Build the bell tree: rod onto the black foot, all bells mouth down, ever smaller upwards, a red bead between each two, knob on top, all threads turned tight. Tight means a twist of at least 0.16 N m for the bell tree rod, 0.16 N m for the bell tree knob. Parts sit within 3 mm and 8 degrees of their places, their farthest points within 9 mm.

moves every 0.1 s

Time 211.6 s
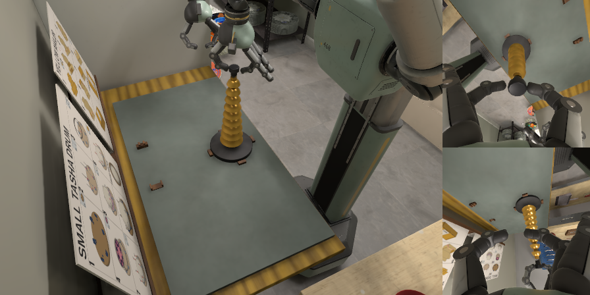C547 R485629484508585447599500514024t500478629i523602629m500520630r477602629e529579576 L510617431500600500401500515032t500526629i523399631m500476631r477403634e565532377

L501499500500448500500e500498505
L502499501500448500500r500498498e499499504
L502499500500448500500e498501503
L501500499500448500500i500498498e498502502
L500499499501449500500e498501502
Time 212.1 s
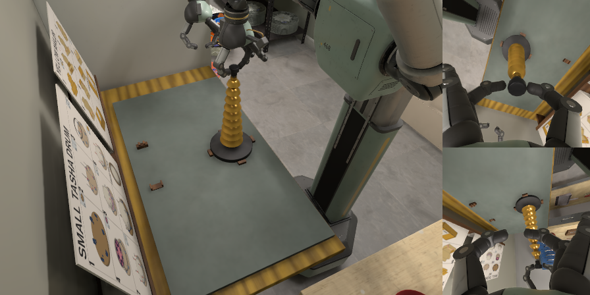C547 R485629484508585447599500514024t500478629i523602629m500520630r477602629e529579576 L510617431501600500426500433032t500526629i523399631m500476631r477405635e565532378

L501499500501448500500e498501501
L501499499500448500500e499499503
L501499499500449500500i500497497e497502502
L501499499500449500500e499501502
L501500499500449500500t500498501i500498498m500502500r500493494e499501501
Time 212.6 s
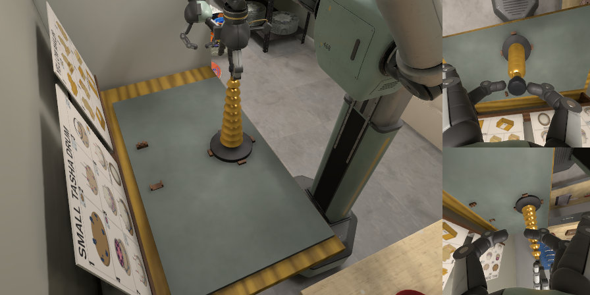C547 R485629484508585447599500514024t500478629i523602629m500520630r477602629e529579576 L510617431501600500523500403032t500526629i523399631m500476631r477405635e565532379

L501499499500455500500t500495501m500505500e500499502
L501499499500464500500t500495500m500505500
L502499499500479500500t500501500m500505500e498502500
Lt500500499m500502499
Lt500496497i500501500m500507496r500500499
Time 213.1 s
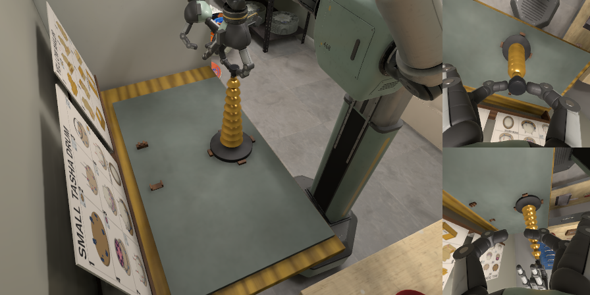C547 R485629484508585447599500514024t500478629i523602629m500520630r477602629e529579576 L509617431501600500563499422026t500524629i523400632m500480631r477400632e564532379

Lt500492496i500503503m500510494r500503503
Li500506505m500511494r500506505
L502499499500503500500t500492497i500506504m500511495r500506504
L502499500500516500500i500506504r500506504
L502499500500531501500i500504503r500505503
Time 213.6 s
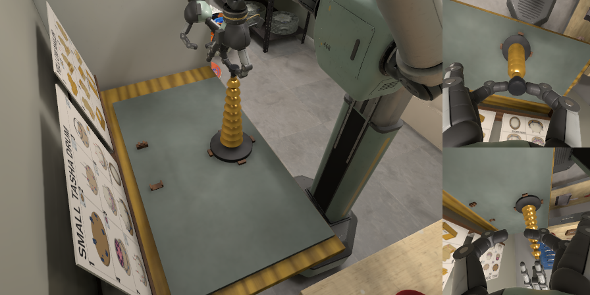C547 R485629484508585447599500514024t500478629i523602629m500520630r477602629e529579576 L509617431501600500549499413023t500523628i523409638m500481630r477409638e565532379

L502499500500544501500i500506504r500507504
L502499500500552500500
L503499500500554500500i500502501m500512495r500507504
L503499500500556500500i500501501r500506503
L503499499500555500500i500502501r500505503e510490510
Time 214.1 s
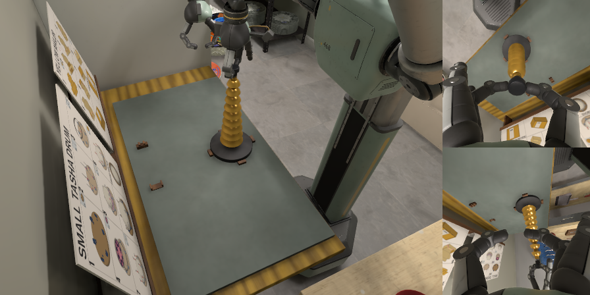C547 R484629484508585447599500514024t500478629i523602629m500520630r477602629e529579576 L510617431501600500455500410023t500523629i523413641m500482630r477418643e569528382

L503499499500556500500
L503499499500556500500i500500499r500503501
L503499498500555500500i500501500r500501500e510491511
L502500498500555501500i500502501r500501500
L502499498500556501500i500505503r500501500
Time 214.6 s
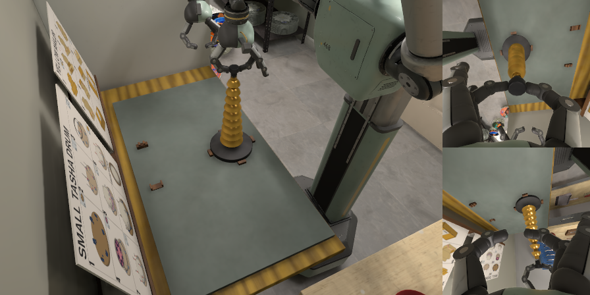C547 R485629484508585447599500514024t500478629i523602629m500520630r477602629e529579576 L510617431501600500400500494023t500523629i523416643m500482630r477421645e575522387

L502499498500556500500e502498504
L501500498500555500500e498502500
L501500498501555500500e498501500
L501499498500556500500e499500501
L501499498500555501500e497502500
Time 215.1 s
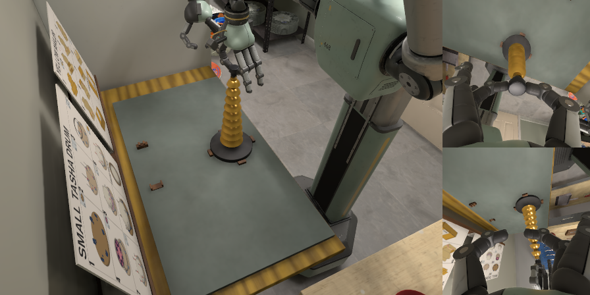C547 R485629484508585447599500514024t500478629i523602629m500520630r477602629e529579576 L510617431501600500443501583023t500523629i523420645m500482630r477422645e576521388

L501500498500556500500e497502499
L500499498500556500500e498501501
L500499498500555500500e498501502
L500500499500555500500e498502500
L500500499500555500500
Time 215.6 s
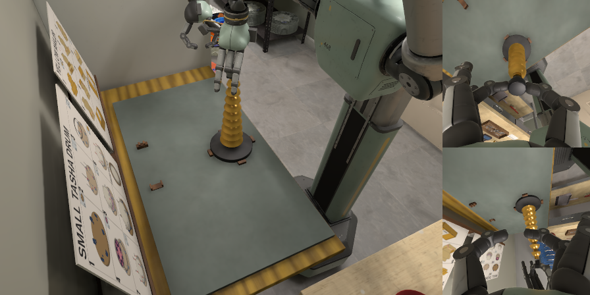C547 R485629484508585447599500514024t500478629i523602629m500520630r477602629e529579576 L510617430501600500543500590023t500523629i523420645m500482630r477422645e576522388

L500499499500556500500
L500499499500553500500
L500500500501548500500
L501500500501539500500t500494498m500509496
L501499499500523501500t500498499m500503499
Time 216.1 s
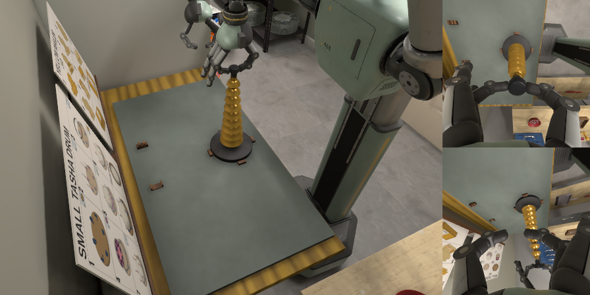C547 R485629484508585447599500514024t500478629i523602629m500520630r477602629e529579576 L510617430501600500596499527023t500523629i523420645m500482630r477422645e580519394

Lt500501500m500500501
Lm500499500
Lt500501500
Lt500501500m500499500
Lt500503500m500497500
hold
Lt500503500
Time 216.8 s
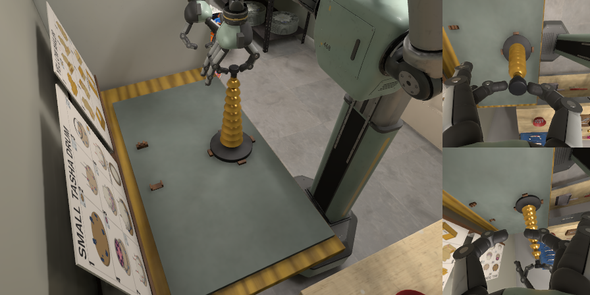C547 R485629484508585447599500514024t500478629i523602629m500520630r477602629e529579576 L509617430500600500597500525029t500526629i523420645m500479631r477422645e580518394

L502500500500496500500t500501500i500497498m500498500r500497499
L502499499500483500500t500499500i500488493r500488494
L502499499500468500500i500487492r500486492
L502500499501456500500i500487491r500486492
L502500499501449500500i500489492r500487491
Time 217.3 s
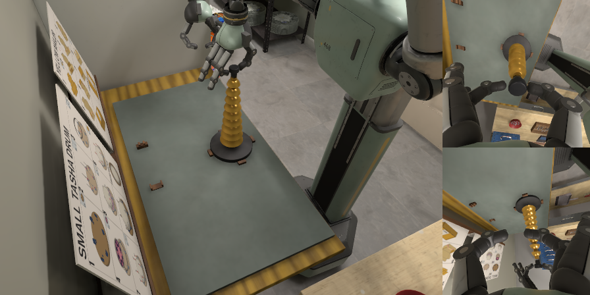C547 R485629484508585447599500514024t500478629i523602629m500520630r477602629e529579576 L510617431500600500578500563032t500526629i523408637m500477631r477409638e578520391

L502499499500446500500i500490492r500490492
L503499499500446500500
L503499500500445500500r500497498
L503500500500445499500r500495496
L502500500500445500500r500496496
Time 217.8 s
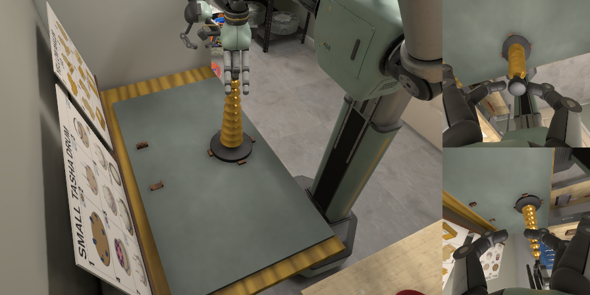C547 R485629484508585447599500514024t500478629i523602629m500520630r477602629e529579576 L510617431501600500487500599032t500526629i523398630m500476631r477401632e572525384

L502499500500447500500r500497497
L502499500500446500500r500498498
L502500500500445500500r500497498
L502500500500445500500e490510495
L502499500500445500500r500497497
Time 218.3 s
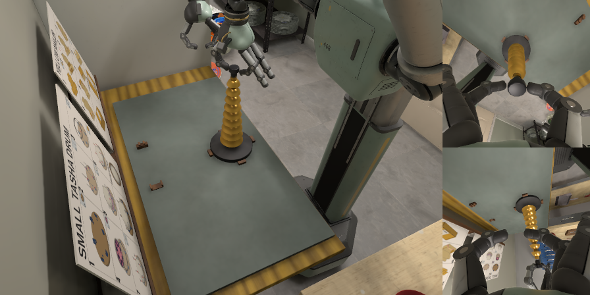C547 R485629484508585447599500514024t500478629i523602629m500520630r477602629e529579576 L510617431500600500409500542032t500526629i523398630m500476631r477399631e567530379

L502499500500445500500e492508498
L501500500500447500500r500499499e495504501
L501499500500447500500e497502502
L502499500500445500500e498501503
L501499500501446500500e499499503
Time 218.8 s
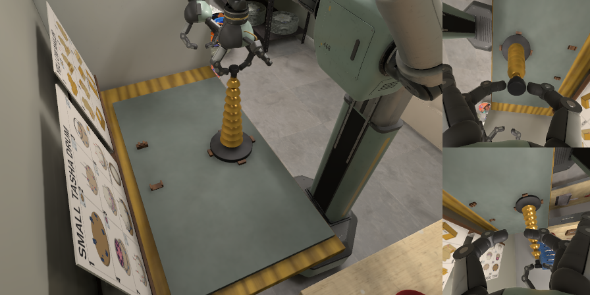C547 R485629484508585447599500514024t500478629i523602629m500520630r477602629e529579576 L510617431500600500417500445032t500526629i523398630m500476631r477397629e565532378

L501499500501445500500e498501502
L501499499500445500500e498501503
L501500499500447500500e497502502
L500499499500447500500e499500503
L501499499501447500500t500498500m500502500e499500502
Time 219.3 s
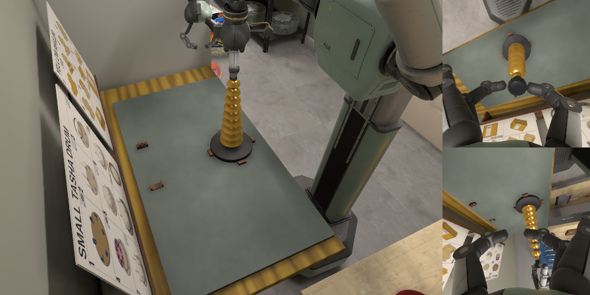C547 R485629484508585447599500514024t500478629i523602629m500520630r477602629e529579576 L509617431501600500504500400032t500526629i523398630m500476631r477397629e564532379

L501499499500453500500t500495500m500505500e500499502
L501499499500463500500m500505500
L502499499500480500500t500501500m500505500
L502500500t500499499m500503498r500501501
Lt500496498i500505504m500507496r500506505
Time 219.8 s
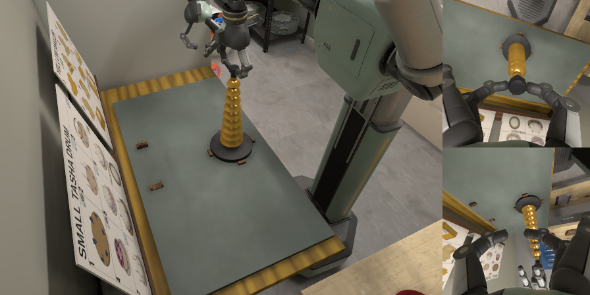C547 R485629484508585447599500514024t500478629i523602629m500520630r477602629e529579576 L509617431501600500555499417026t500525629i523398630m500481631r477398629e564533379

L502500500500500500500t500492497i500506505m500510494
Li500506505r500506505
L502499499500504500500t500491497i500506505m500511496r500506505
L502499500500518500500i500507505r500506505e504495504
L502499500500533501500i500507505m500511495r500507505
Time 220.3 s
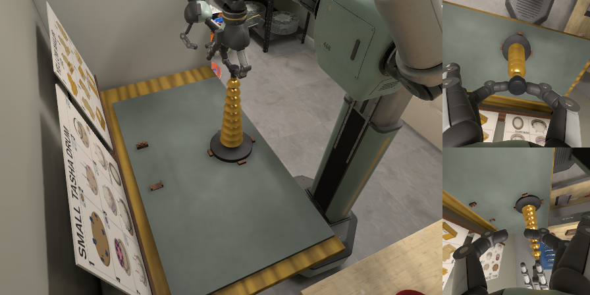C547 R485629484508585447599500514024t500478629i523602629m500520630r477602629e529579576 L509617431501600500546499411023t500523629i523407637m500482630r477406636e565532379

L503499500500545501500i500507504r500506504
L503499500500552500500i500507504
L503500500500555500500i500507504r500504502
L503500500500555500500i500507504r500504502
L503499499500556500500i500506503r500504502
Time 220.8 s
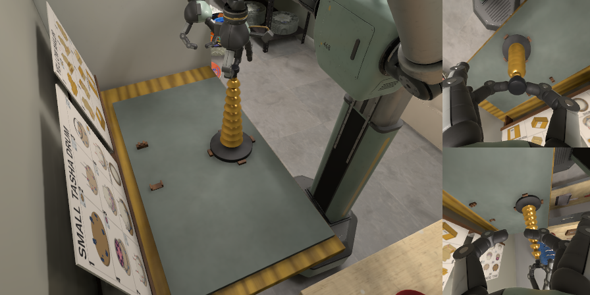C547 R484629484508585447599500514024t500478629i523602629m500520630r477602629e529579576 L510617432501600500454500411023t500522629i523417643m500482630r477414641e569527382

L503499499500555500500r500505502
L502499499500555501500e511491511
L502499498500555501500i500502501r500505502
L502499498500555500500
L502500498500555500500
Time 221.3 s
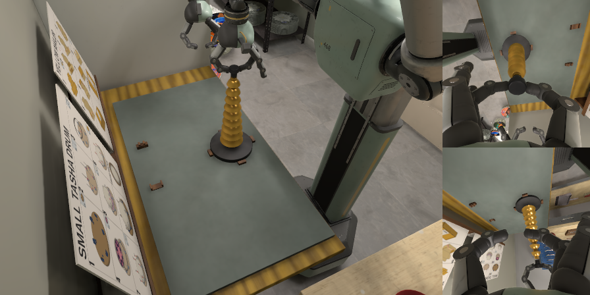C547 R485629484508585447599500514024t500478629i523602629m500520630r477602629e529579576 L510617431501600500400501495023t500522629i523421645m500482630r477420644e575522387

L501500498501554500500e502498504
L501499497500556500500e498501499
L501499497500556501500e497501499
L500500498500555501500e499501501
L500499498500554500500e498502501
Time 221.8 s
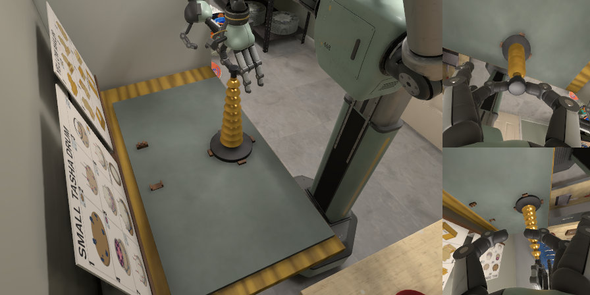C547 R485629484508585447599500514024t500478629i523602629m500520630r477602629e529579576 L510617431501600500445500583023t500522629i523422645m500482630r477421644e576521388

L500499498500555500500e498501502
L499500498500555500500e499500503
L499499499500555500500e498501502
L499499499500555500500e497502501
L499500499500556500500
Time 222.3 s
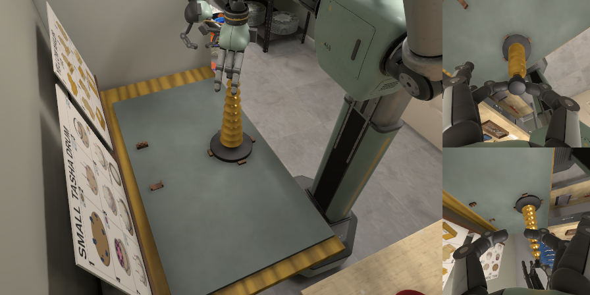C547 R485629484508585447599500514024t500478629i523602629m500520630r477602629e529579576 L510617430501600500542500591023t500522629i523422645m500482630r477421644e576522388

L499500500500556500500
L499499500500553501500
L499499500501547500500
L500500501500539500500t500495498m500508497
L500499501500521500500t500498499m500503499
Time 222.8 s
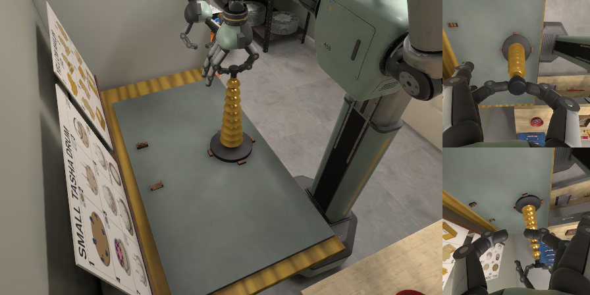C547 R485629484508585447599500514024t500478629i523602629m500520630r477602629e529579576 L510617430501600500598499522023t500523629i523422645m500482630r477421644e580519394

Lt500501500m500499500
hold
Lt500501500m500499500
L501500500m500499500
Lt500503500m500497500
hold
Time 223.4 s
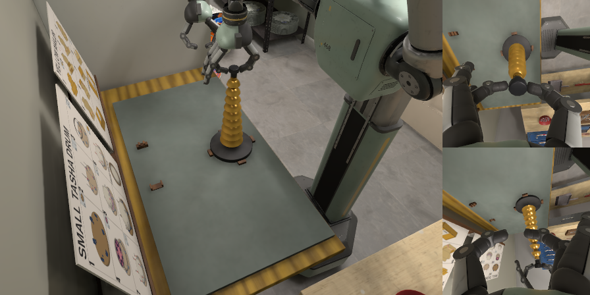C547 R485629484508585447599500514024t500478629i523602629m500520630r477602629e529579576 L509617431501600500599499516030t500526629i523422645m500479631r477421644e580519395

hold
L502499499500485500500
L502499499500468500500
L502499499500455500500t500499500i500493497m500499500r500493497
L502500498500448501500i500486492r500487493
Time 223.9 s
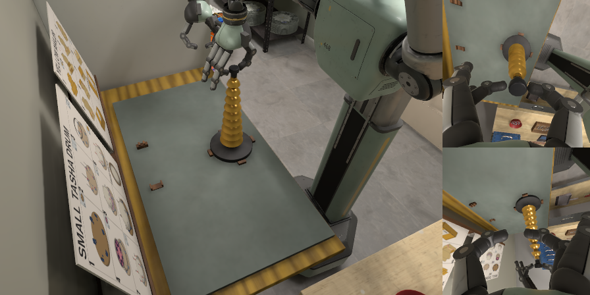C547 R485629484508585447599500514024t500478629i523602629m500520630r477602629e529579576 L509617431501600500578499563032t500527629i523418644m500477631r477418643e578520391

L503500498500445501500i500483489m500499500r500486492
L503499499500446500500t500499500i500484489r500487491
L503499500500445500500r500489492
L503500500500444500500i500494495
L502500500500444500500i500497497r500495496
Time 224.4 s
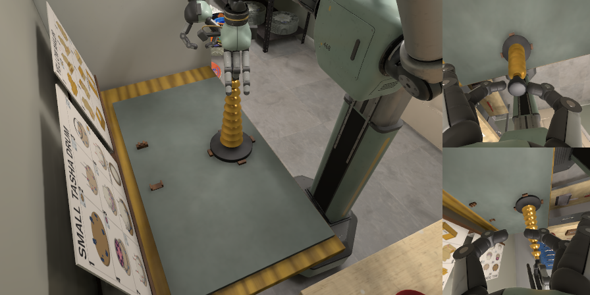C547 R485629484508585447599500514024t500478629i523602629m500520630r477602629e529579576 L510617431501600500485500599032t500526629i523400632m500476631r477400632e572525384

L502499500500446500500
L502499500500445500500i500498498r500498498
L502500500500445500500
L502500500500446500500i500499499
L502499500500446500500
